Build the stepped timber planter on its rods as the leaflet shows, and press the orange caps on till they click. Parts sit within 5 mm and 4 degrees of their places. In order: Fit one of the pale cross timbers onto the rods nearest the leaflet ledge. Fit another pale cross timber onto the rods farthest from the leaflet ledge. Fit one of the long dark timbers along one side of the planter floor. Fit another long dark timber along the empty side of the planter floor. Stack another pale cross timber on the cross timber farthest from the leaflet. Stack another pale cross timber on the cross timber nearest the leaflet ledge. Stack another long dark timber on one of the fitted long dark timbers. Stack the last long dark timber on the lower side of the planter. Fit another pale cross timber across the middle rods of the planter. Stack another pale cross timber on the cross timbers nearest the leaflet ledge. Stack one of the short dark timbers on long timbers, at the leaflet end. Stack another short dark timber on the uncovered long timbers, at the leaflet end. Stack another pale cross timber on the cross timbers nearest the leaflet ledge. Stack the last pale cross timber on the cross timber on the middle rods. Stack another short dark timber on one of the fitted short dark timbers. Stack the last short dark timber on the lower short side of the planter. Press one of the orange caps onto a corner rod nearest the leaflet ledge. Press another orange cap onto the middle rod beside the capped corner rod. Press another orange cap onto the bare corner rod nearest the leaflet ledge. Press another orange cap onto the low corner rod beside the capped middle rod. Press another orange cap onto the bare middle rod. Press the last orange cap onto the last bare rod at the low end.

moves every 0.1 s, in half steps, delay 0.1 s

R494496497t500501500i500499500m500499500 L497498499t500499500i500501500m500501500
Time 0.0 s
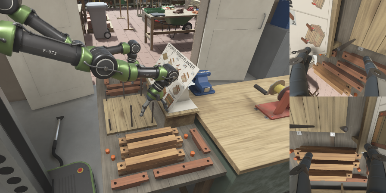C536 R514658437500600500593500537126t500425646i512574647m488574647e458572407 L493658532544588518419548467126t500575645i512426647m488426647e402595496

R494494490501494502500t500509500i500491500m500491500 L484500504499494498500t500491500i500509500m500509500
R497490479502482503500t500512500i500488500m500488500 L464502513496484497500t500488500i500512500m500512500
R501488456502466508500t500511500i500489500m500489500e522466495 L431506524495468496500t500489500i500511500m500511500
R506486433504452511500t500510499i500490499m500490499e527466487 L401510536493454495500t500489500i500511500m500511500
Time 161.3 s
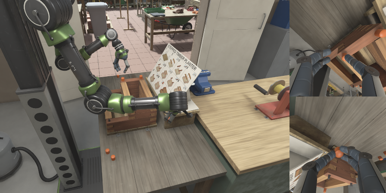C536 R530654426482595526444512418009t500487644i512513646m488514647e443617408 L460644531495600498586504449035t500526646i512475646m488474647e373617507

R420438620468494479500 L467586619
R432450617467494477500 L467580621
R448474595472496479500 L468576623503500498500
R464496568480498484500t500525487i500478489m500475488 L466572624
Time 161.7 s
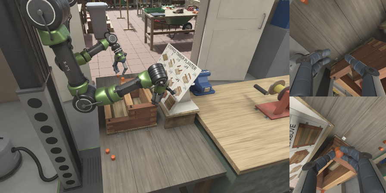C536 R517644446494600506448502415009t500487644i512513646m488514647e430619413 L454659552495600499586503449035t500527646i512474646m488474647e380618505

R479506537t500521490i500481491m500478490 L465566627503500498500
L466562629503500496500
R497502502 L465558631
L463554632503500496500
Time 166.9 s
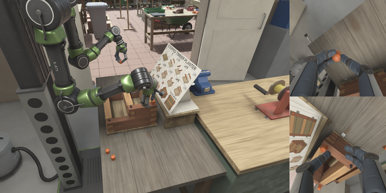C536 R507645436503597525446522419035t500473646i512525646m488526647e415620410 L454650581486597518590520462009t500513644i512488646m488486647e393620518

R443604401532508491500 L521482356509492509500t500478490i500518492
R437600402526506493500 L497492355t500476488i500520490m500524488
R430592402517504493500 L479500354496500497500t500473486i500523489m500527487
R421584402 L457508357492506493500t500470483i500525487m500529485
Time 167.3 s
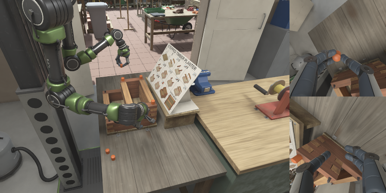C536 R495665416509589544444542428035t500473646i512526646m488526647e404618419 L457647552480595524591527467009t500514644i512488646m488486647e379619511

R410576404498500497500 L443514360485510490500
R399562408484496500500 L429520368481512486500
R388550413470494503500 L421524374475514484500
R380534424456492506500 L416530382472516483500
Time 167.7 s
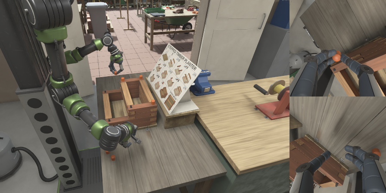C536 R479678399511591539445539426035t500473646i512526646m488526647e405617426 L446650528489598516590517459009t500513644i512488646m488486647e355611509

R382522435447490507500 L418534392473516485500
R407524456454490507500 L429546413477512488500
R441532471466492505500 L446554436481510490500
R471528484480496504500 L468558458487506493500
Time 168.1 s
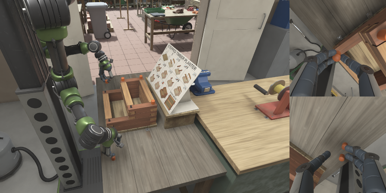C536 R461683390508599515449517416036t500473646i512526646m488526647e402614438 L434657511498600503587503450009t500513644i512488646m488486647e334599514

R488516491490498503500 L485552476t500473485i500523489m500527486
L496534489t500478489i500518491m500523489
Lt500479490i500517492m500522489
hold
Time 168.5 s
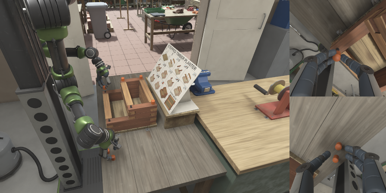C536 R460685389507599511449513415036t500473646i512526646m488526647e402614439 L432664508499600500586501449009t500514644i512488646m488486647e332598517

hold
hold
hold
R503500501
L503500501
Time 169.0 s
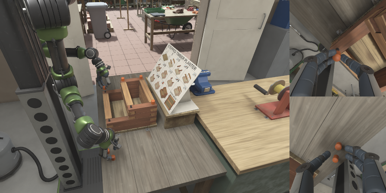C536 R460685389507599511449513415036t500473646i512526646m488526647e402614439 L432664508499600500586501449009t500514644i512488646m488486647e332598517

hold
hold
hold
R501512502t500504500i500496500m500495500 L501508502499500503500
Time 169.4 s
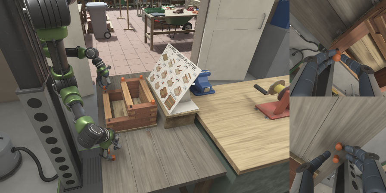C536 R460685389507599511449513415036t500473646i512526646m488526647e402614438 L432664508499600500586501449009t500514644i512488646m488486647e332598516

R504526503t500505500 L503518501
R504536503t500505500i500496500m500495500 L503524501499500503500
R503540501t500505500i500496500m500495500 L500528500
R500536500498500501500t500505500i500496500m500495500 L500530500
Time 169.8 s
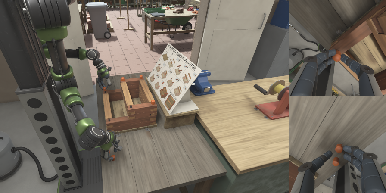C536 R461689389507599511449513415026t500478646i512522646m488521647e402614438 L432667509498600499586502449009t500514644i512488646m488486647e333599515

R498528501t500505500i500496500m500495500 L500534500
R498516501t500505500i500496500m500495500 L500534500
R500508500t500505500i500496500m500495500 L498534501t500478490i500519492m500524489
Rt500505500i500496500m500494500 L498534501t500473485i500521490
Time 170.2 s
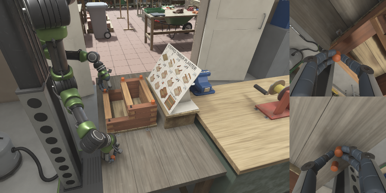C536 R460694389506599510449512415015t500484646i512517646m488515647e402614436 L432671509498600499586501449009t500513644i512488645m488486646e334599515

Rt500506498i500496499m500495498 L498530501t500471483i500523489m500526488
Rt500519491i500487495m500486494 L498520501t500470482i500524488m500528487
Rt500529482i500478489m500478488 L498510501
Rt500531480i500475488m500475487 L498502501
